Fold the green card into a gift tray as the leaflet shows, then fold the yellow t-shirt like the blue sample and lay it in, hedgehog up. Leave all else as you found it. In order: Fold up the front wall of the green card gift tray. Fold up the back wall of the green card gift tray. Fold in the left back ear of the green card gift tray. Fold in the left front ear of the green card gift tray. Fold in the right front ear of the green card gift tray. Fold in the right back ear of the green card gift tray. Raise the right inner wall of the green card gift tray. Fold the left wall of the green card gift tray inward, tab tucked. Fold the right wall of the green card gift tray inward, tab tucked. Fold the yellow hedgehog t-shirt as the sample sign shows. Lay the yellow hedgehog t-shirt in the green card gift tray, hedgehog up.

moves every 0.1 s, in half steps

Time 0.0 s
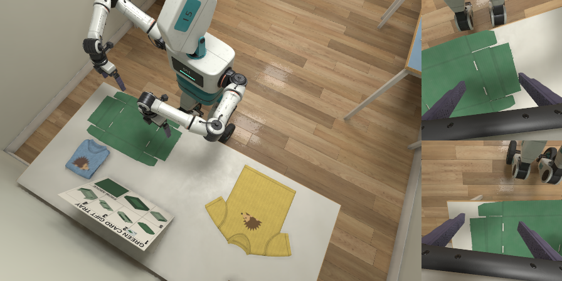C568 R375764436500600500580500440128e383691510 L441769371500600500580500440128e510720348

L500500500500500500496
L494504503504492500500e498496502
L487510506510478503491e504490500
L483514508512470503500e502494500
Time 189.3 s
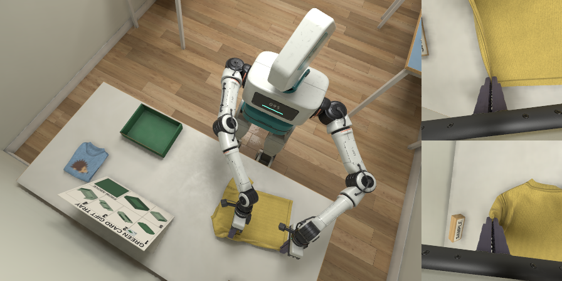C568 R532782241481582445527558577003e522712348 L595794226488594468529534589003e661726295

hold
L500500500500500500500
R500500500
L498500500
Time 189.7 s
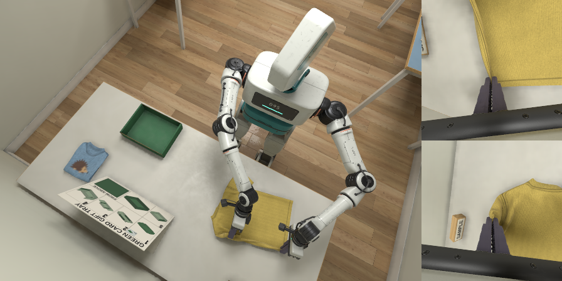C568 R532781241481581445527558576003e522712348 L595794226489594467529535589003e661726295

hold
hold
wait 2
B501500501
B506500510
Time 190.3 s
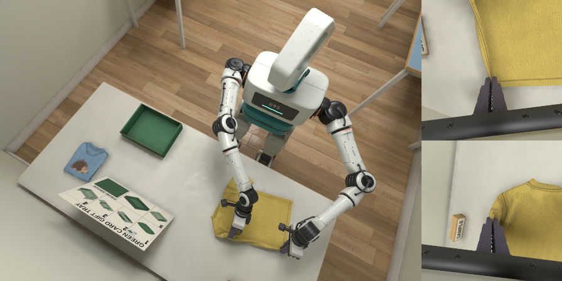C568 R533781241481581445527558577003e522712348 L595794226489594467529535589003e661726295

B516500525
R502502498 L502502498 B525501538
R502504496 B526501540
B519501530
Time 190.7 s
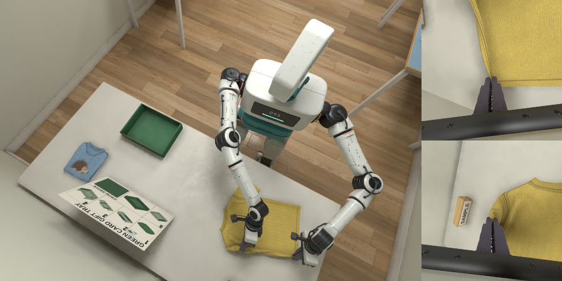C568 R547782226487582444519558579003e524712333 L611794217492594467519534592003e668726294

hold
R496496501
L498498502
hold
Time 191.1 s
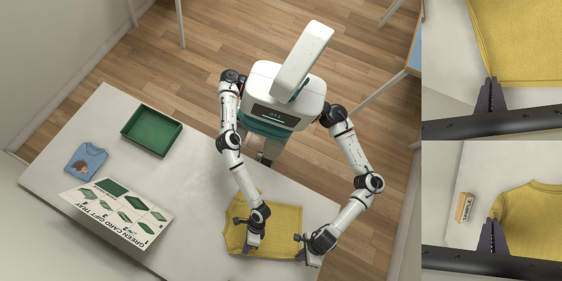C568 R548781225488581443518558579003e525712330 L612794217492594466518535592003e670726294

hold
hold
hold
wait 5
R503492510500502500500 L501498504494498501500
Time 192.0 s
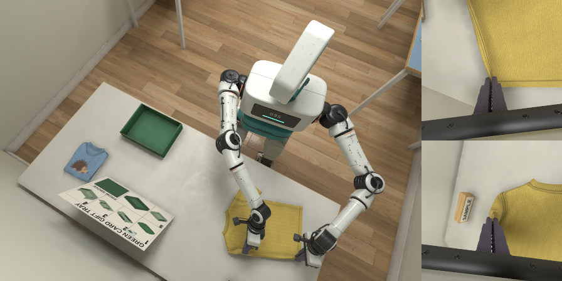C568 R548781225488581443518558579003e525712330 L612794217492594466518535592003e670726294

R503486523 L503496510488498500500
R503482527502504500500 L504494513488498502500
R505484527 L500494512488498502500
R507484527502504500500 L502494512488498502500
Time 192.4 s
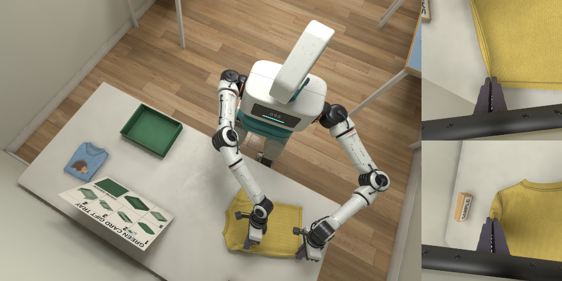C568 R549778231486582444520558579003e521706331 L612793220492590456516544588003e675726296

R503484527 L502494512488498502500
R504494531502504500500 L503496510488498502500
R506506533500504500500 L503500510490498501500
R506510533 L503500510490500501500
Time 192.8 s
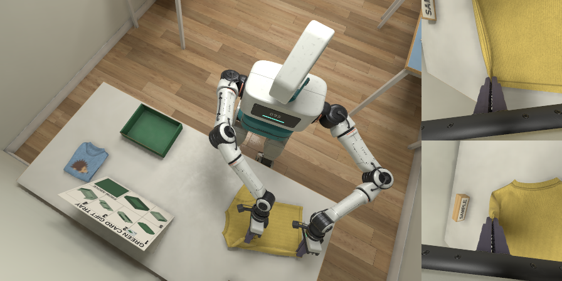C568 R550777238485581444522558578003e518701333 L613792222491585449514552584003e680727299

R506510535500504500500 L501498510490500503500
R506510535 L501500510490498503500
R509512537500502502500e472520500 L503500510490498501500
R510512535500502502500e448578496 L503500510490498501500
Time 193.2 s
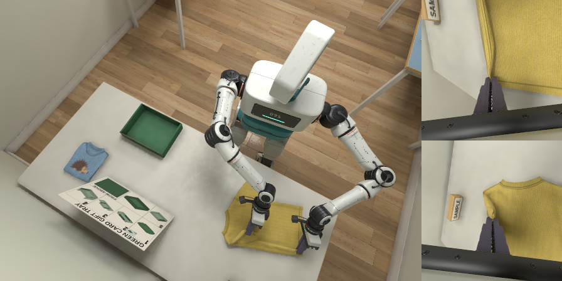C568 R552779246483581444523558578003e514700334 L613792225491581442513559580003e684728301

R504512533500504500500e448598497 L503498510490498501500
R501516526498506500500e464594501 L501500508492500501500
R503522525496504501500e481584504 L501502508492500503500e504498502
R503528525496504501500e489578507 L501504508492500503500e511502507
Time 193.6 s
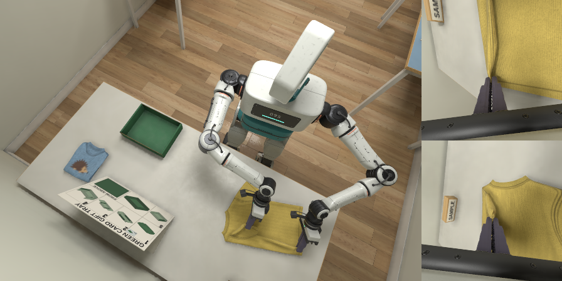C568 R553783252481580444526559576003e505720334 L614792227490577437512564576003e686728303

R503530525498504502500e495574507 L503504508492500501500e509510509
R503528523498504502500e499564510 L501502508492500501500
R505528525498504502500e500562512 L501504508492500501500
R505528525498504502500e504560513 L503504508492500501500
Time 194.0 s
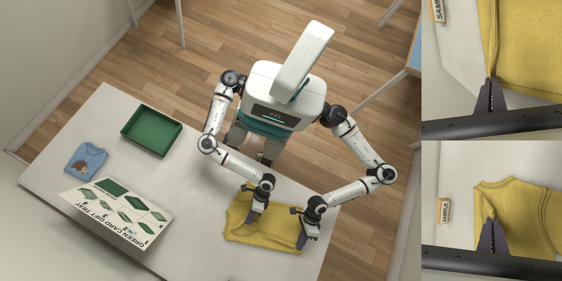C568 R554789257479579443528561575003e504735336 L614793229489573432511569572003e688729305

R505526523498504502500e504554515 L501504508492500501500
R502516514e503530508
Re500510504 L500500502
hold
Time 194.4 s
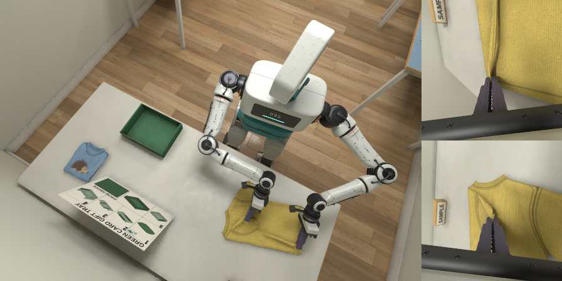C568 R554792260478579443528562574003e505742338 L614793230489571430511571570003e689730306

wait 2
R502500500500500500515 L500500500500500500515
R502500502500500500523 L500500502500500500523
R502502502500498500500 L500498502
R500502502500496500525 L502498502500500500514
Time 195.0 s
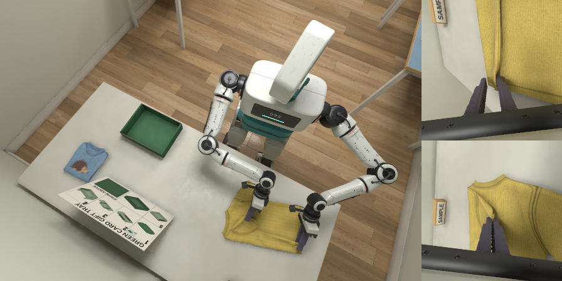C568 R554792260478579443528561574007e505742338 L614793230489571430511570570026e689730306

R500502504500496500500 L501498504
R501500508500494500500 L501500508
R504502515500494500500 L502498514
R507502523500492500504 L503498523500500500504
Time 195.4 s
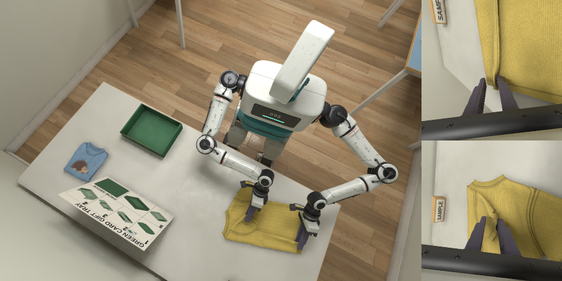C568 R555793262481579442525561575028e503743339 L614793232489571430511570570028e690730306

R509500527500490500500 L504498529
R508498529500490500503 L504496531500500500503
R508498533502492500500 L506494533
R510494535504492499503 L506494535504500499503
